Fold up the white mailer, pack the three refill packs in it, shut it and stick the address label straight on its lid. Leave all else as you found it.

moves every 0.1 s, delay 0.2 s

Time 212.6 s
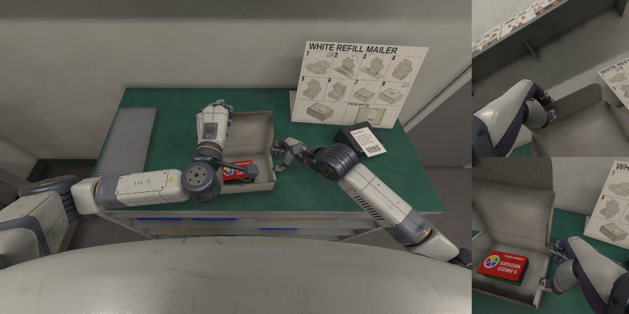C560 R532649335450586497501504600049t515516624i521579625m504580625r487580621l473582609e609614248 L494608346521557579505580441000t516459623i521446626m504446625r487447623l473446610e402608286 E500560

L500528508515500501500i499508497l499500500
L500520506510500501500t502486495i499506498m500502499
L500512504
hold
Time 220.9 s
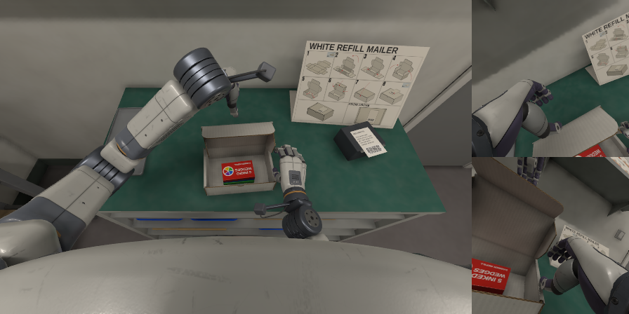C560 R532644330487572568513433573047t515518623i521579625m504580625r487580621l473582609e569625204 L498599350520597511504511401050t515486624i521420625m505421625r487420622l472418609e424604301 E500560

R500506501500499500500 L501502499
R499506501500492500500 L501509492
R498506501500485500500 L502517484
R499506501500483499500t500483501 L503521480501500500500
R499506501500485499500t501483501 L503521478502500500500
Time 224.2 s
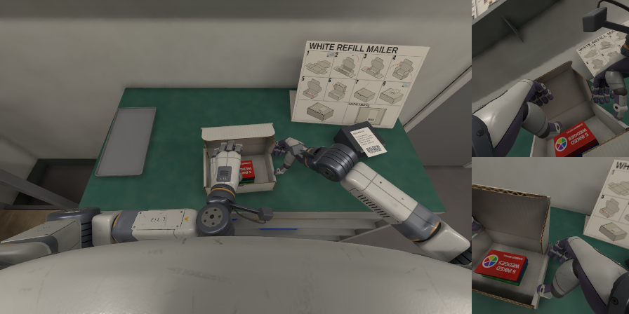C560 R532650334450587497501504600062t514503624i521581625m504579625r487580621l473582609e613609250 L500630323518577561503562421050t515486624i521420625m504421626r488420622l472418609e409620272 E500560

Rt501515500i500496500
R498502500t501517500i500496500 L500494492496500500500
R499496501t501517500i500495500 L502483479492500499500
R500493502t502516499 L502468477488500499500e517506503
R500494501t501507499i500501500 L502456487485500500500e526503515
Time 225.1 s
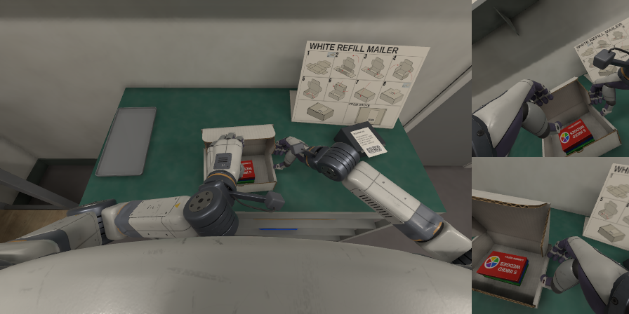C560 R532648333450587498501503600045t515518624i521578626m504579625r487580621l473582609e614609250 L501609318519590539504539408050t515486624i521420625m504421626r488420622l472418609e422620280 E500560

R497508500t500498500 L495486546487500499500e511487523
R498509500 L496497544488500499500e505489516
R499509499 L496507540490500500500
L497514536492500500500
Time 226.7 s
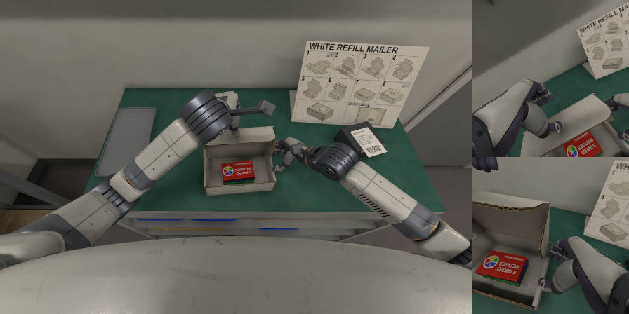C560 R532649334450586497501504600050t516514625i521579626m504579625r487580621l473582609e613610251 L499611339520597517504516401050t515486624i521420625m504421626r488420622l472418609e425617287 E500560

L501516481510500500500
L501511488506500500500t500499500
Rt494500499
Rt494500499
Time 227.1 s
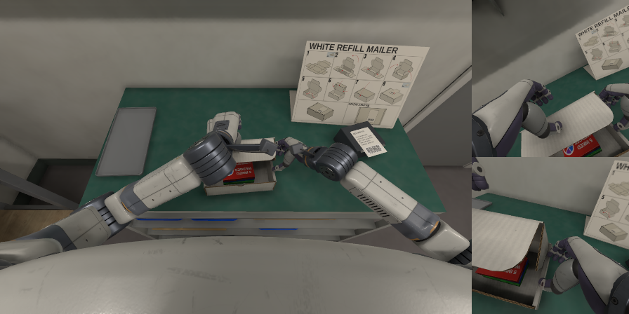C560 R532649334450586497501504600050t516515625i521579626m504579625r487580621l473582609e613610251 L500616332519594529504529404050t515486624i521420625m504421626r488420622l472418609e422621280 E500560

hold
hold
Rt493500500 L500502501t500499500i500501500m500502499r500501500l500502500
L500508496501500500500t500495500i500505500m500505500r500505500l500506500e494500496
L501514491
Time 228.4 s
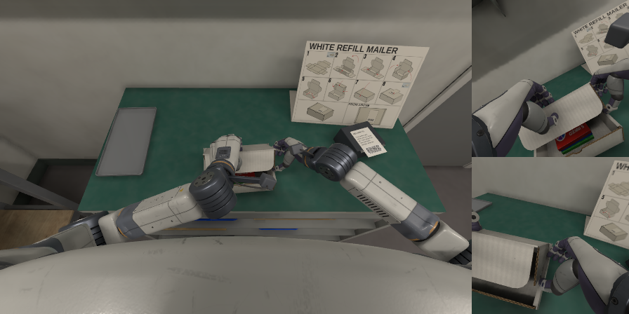C560 R531649334450586497501504600049t515515624i521579626m504579625r487580621l473582609e613610251 L501628324520591536504536407018t516466621i520434624m504432623r488426622l472424609e415624268 E500560

Rt492499501 Lt498513501i500496500m500498500
Li500500499
Rt492500500 Li500502500
Lt499500500
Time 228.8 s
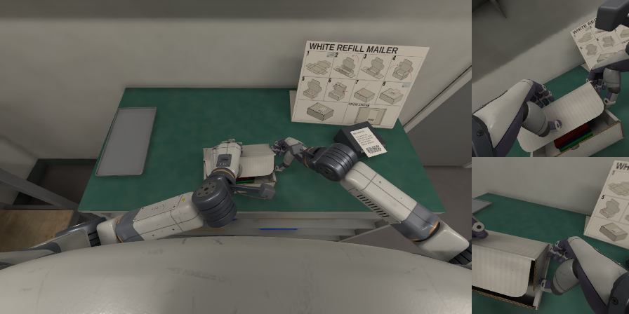C560 R531649334450586497501504600050t515514625i521579626m504579625r487580621l473582609e613610251 L501631323519591537503538407045t515486625i521425626m504426625r488426622l472424609e415624266 E500560

Lt499498500
Lt499496500
L500505502501500500500t499494500
L500511503503500500500t498493500e494499498
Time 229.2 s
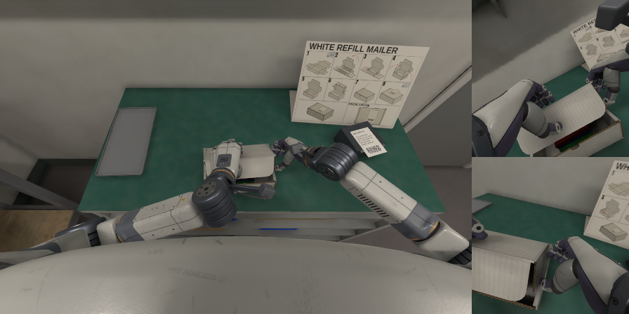C560 R531649334450586497501504600050t515514625i521579626m504579625r487580621l473582609e613610251 L501631323519591537503537407045t515487625i521427626m504426625r488426622l472424609e415624267 E500560

L500517501506500500500t499494500e492500494
L500520498510500500500t499494500e491501488
L500521494512500501500e492502483
Rt492499499 L500521494512500501500e494502484
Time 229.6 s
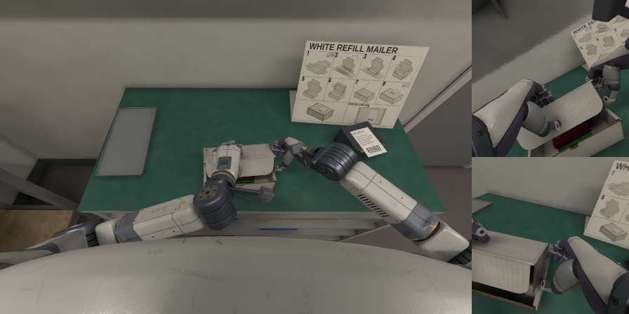C560 R531649334450586497501504600050t515515625i521579626m504579625r487580621l473582609e613610251 L501634324519589541503541409041t515482625i521427626m504426625r488426622l472424609e413624266 E500560

L500520495508500501500t499502499i500494499m500494500r500494500l500495500e497502488
L501516498502499501500t499503499i500493499m500493500e500502494
L501512501494498502500t498504499i500492499m500493500l500495500
L501509502487498503500t498503500i500497500m500497500
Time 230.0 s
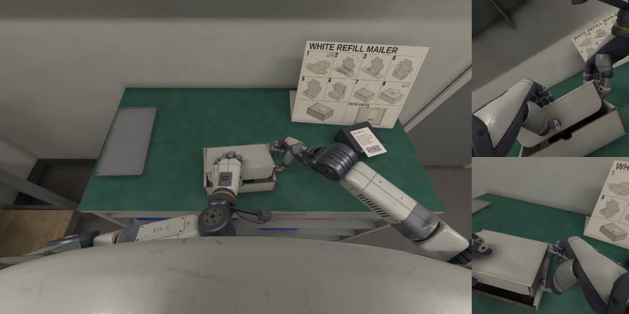C560 R531649334450586497501504600049t515515624i521579626m504579625r487580621l473582609e613610251 L501641321518582553503554416041t515482625i521426626m504425625r488425622l472423609e411625260 E500560

L501507501483498503500i500500501m500501500
L501506500482498504500
L502506498482499504500t501494500i500502500m500501500r500501500l500504500
L502507495484499504500t502491500i500503500m500502500e513502509
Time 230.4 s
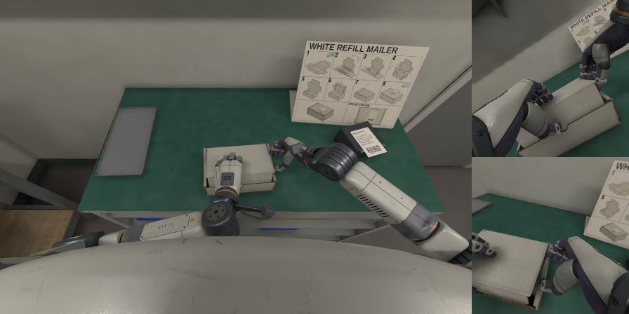C560 R531649334450586497501504600050t515514624i521579626m504579625r487580621l473582609e613610251 L501645320514590542504542409054t514487624i521419625m504418625r488420622l472418609e414626260 E500560

L501508493488499504500t501500500i500501500m500503500l500499500
L501510492492499503500m500505500l500497500
L501510494495499502500t500505500i500499500m500505500
L500510496m500505500
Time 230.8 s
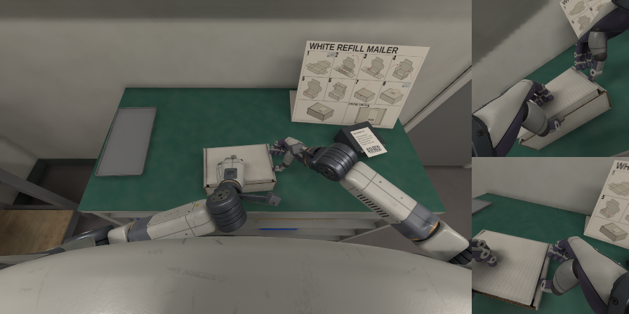C560 R531649334450586497501504600050t515514624i521579626m504579625r487580621l473582609e613610251 L501648316508598521504521402047t515482624i521422626m504418625r488421622l472420609e420627263 E500560

L500508499
hold
L500504500
hold
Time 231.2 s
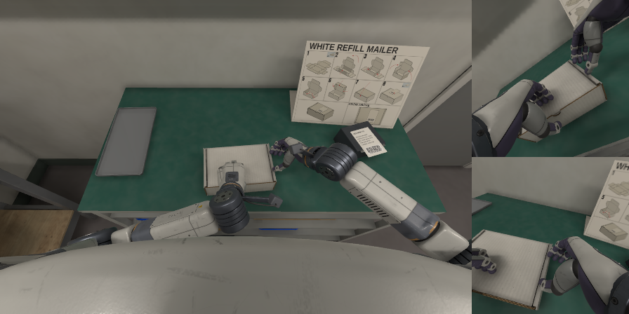C560 R531649334450586497501504600050t515514624i521579626m504579625r487580621l473582609e613610251 L501651315506598519504518402049t515485624i521421626m504421625r488421622l473418609e420628262 E500560

hold
Re504496501
Re511487509
Re515480515
Rt493499500e515479516
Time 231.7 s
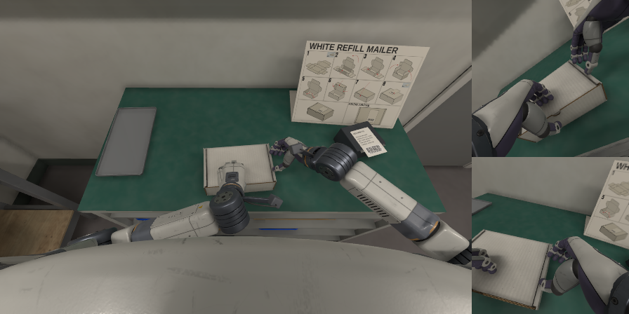C560 R531649334450586497501504600050t515514624i521579626m504579625r487580621l473582609e614609252 L501651315506598519504519402050t515485624i521421626m504420625r488421622l473418609e420628262 E500560

Re513480516
Re511480516
Re508481516
Re507482515 Lm501503501
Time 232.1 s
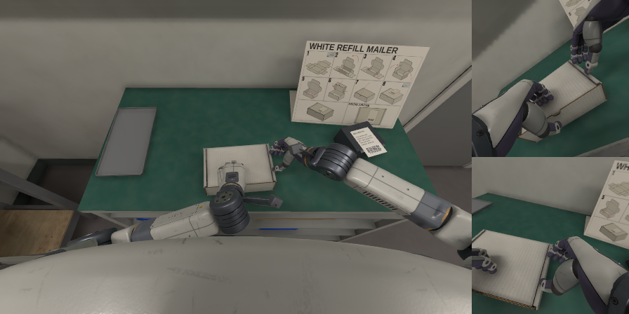C560 R531649334450586497501504600050t515514624i521579626m504579625r487580621l473582609e620600259 L501651315506598519504519402050t515485624i521421626m504420625r488421622l473418609e420628262 E500560

Re505484515
Re504487512
hold
hold
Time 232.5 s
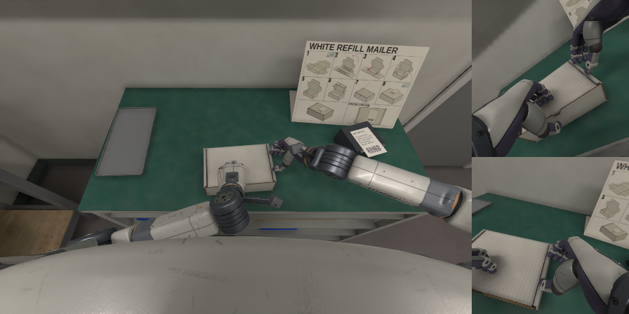C560 R531649334450586497501504600050t515514624i521579626m504579625r487580621l473582609e624589268 L501651315506598519504519402050t515485624i521421626m504420625r488421622l473418609e420628262 E500560

Rt494499501 Lm500503500
hold
hold
R501505499t498510500i500489500m500489500r500489500l500490500 L498496502498500499500t500489500i500511500m500512500r500511500l500511500
R502500499t500512499i500488500m500488500r500488500l500488500 L494488506498500497500t500488500i500512500r500512500l500513500
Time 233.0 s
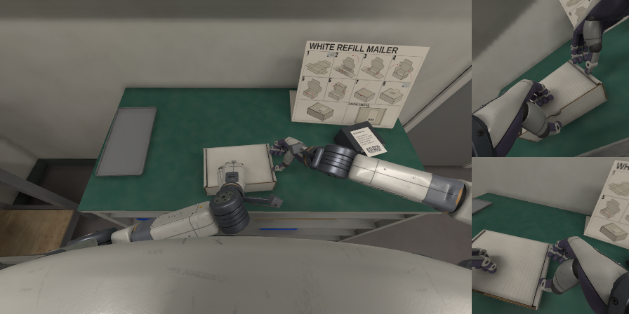C560 R531649334450586497501504600049t515515625i521579626m504579625r487580621l473582609e625588268 L501651315506598519504519402050t515485624i521421626m504421625r488421622l473418609e420628262 E500560

R505495500t500503499i500498500m500498500r500494500l500494500 L481483516497500492500t500488500i500511500m500511500r500511500
R509489502t501509498i500497499m500498499r500496500l500495500 L468484525495500488500t500496499i500503499m500501499l500505500e460483504
R515485502t501512498i500495499m500497499 L458485531494499484500t500498500i500502500m500502500e449476502
R519483502t500503500i500495500m500495500 L455485534495499482500t500498499i500503499e446472500
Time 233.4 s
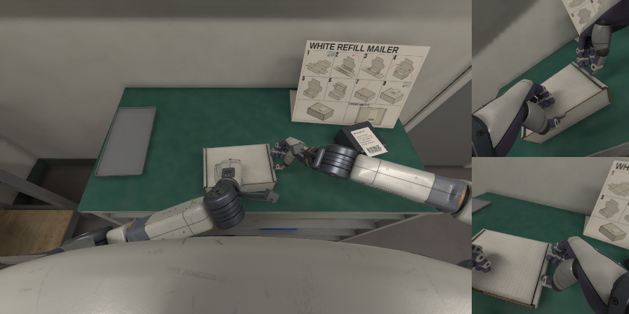C560 R532648333450587497501504600031t514524625i521570626m504569626r487569621l473572609e625587267 L498647317510598516505516401028t515475624i521432626m504432625r488432622l473430609e417627262 E500560

R523483502i500499500m500499500 L454486535495499482500t501493498i499506499m500504499e447469497
R524484502t500503500i500497500m500498500 L458486533495500484500t500498500i500501500m499500500
R516489502t500499500i500499500m500499500 L473490521497500489500t501495499i500502499m500501499
Rt500499500i500499500m500499500 L489496508t500502501i500499501m500500501
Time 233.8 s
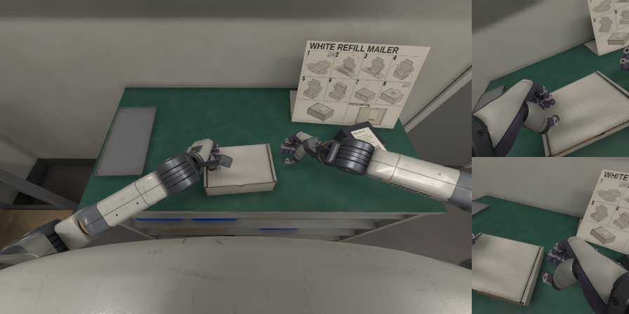C560 R541641334450587498501503600025t515527624i521567625m504568625r487568621l473569609e631577263 L480640332535593508509505401019t515470623i521437625m504435625r488433622l473432609e391613262 E500560

Ri500501500 Lt500503501i500498501m500500501
Ri500501500
hold
R500500500
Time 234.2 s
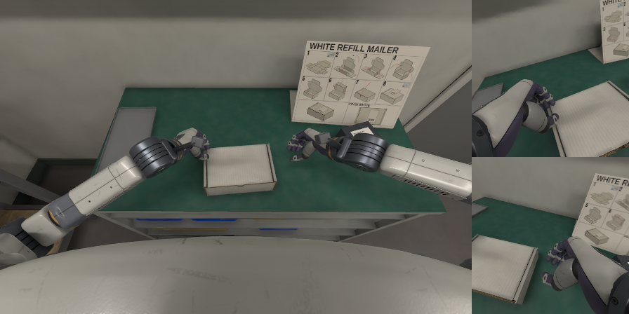C560 R544639335450587498501503600024t515527624i521566625m504567625r487568621l473569609e632576263 L475638335542591506509503400021t515471624i521435626m504434626r488433622l473432609e388610261 E500560

hold
R500499499 L500501499
L501501499
R500500499
hold
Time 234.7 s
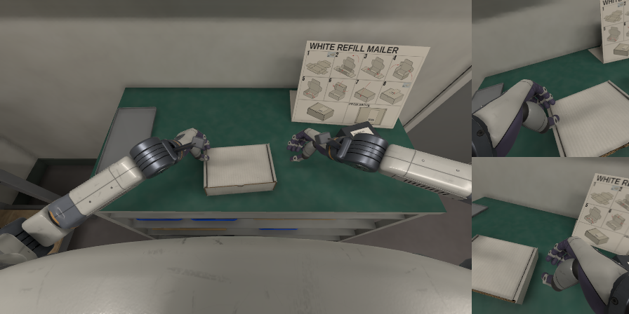C560 R544639334450587498501503600025t515527624i521566625m504567625r487568621l473569609e632576262 L475638335542591506509503400023t515472624i521434626m504434626r488433622l473432609e388611261 E500560

hold
hold
B500496500
B500486500
B500471500
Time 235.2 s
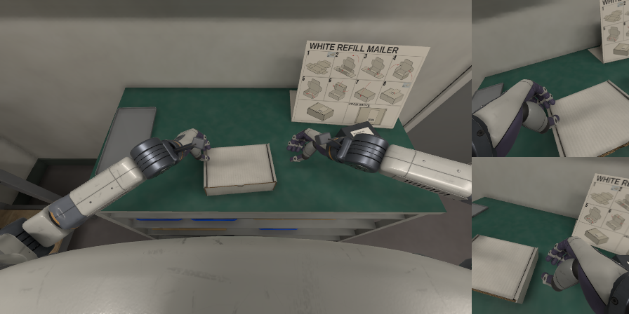C560 R544639334450587498501503600025t515527624i521566625m504567625r487568621l473569609e633576262 L475639335542591506509503400023t515472624i521434626m504434626r488433622l473432609e389611261 E500560

B500456499
B500446499
B500441499
B500441499
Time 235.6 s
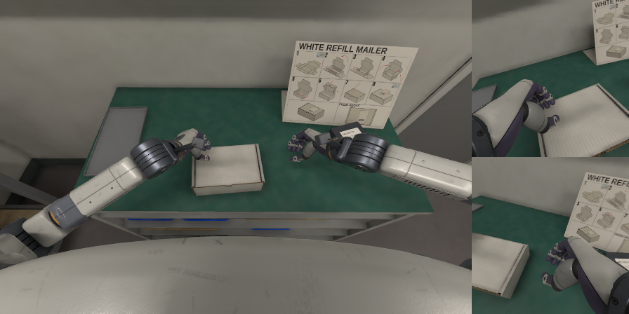C560 R544639334450587498501503600025t515527624i521566625m504567625r487568621l473569609e633576262 L475639335542591506509503400023t515472624i521434626m504434626r488433622l473432609e389611261 E500560

B500446499
B500456500
B500471500
B500487500
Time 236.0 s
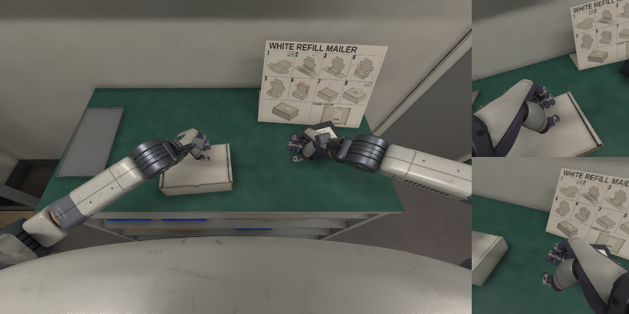C560 R543639334450587498501503600025t515527624i521566625m504567625r487568621l473569609e629576262 L475638335541591506509503400023t515472624i521434626m504434626r488433622l473432609e386611261 E500560

hold
hold
hold
hold
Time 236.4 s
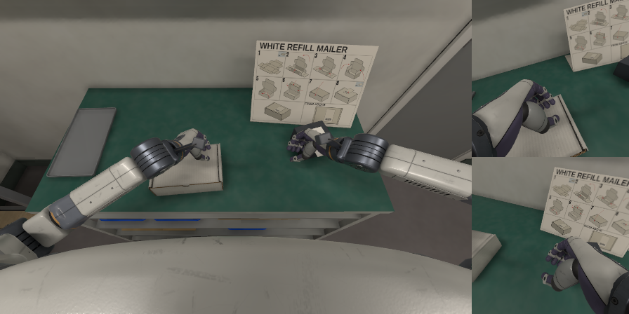C560 R544639334450587498501503600025t515527624i521566625m504567625r487568621l473569609e632576262 L475638335541591506509503400023t515472624i521434626m504434626r488433622l473432609e389611261 E500560

hold
hold
hold
hold
